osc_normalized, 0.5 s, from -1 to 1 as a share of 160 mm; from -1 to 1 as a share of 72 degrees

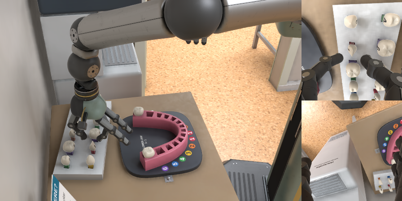R 336 -1 271, 0 0 -100, 0 100 0, 126, tips 0 -75 145, 23 74 147, 0 74 147, -23 74 147. L 602 341 95, 1 0 -100, 100 2 1, 26, tips 0 23 145, 23 -102 129, 0 -21 147, -23 -102 129. Camera 364 1017 790, 9 -77 -63, -99 -12 2

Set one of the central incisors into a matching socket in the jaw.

[0.000, 0.000, 0.000, 0.000, 0.000, 0.000, -1.00, 0.000, 0.000, 0.000, 0.000, 0.000, 0.000, 0.000, 0.000, 0.000, 0.000, 0.000, 0.000, 0.019, 0.008, -0.173, 0.000, 0.000, 0.000, 0.58, 0.000, 0.000, 0.000, 0.000, 0.000, 0.000, 0.000, 0.000, 0.000, 0.000, 0.000, 0.000]
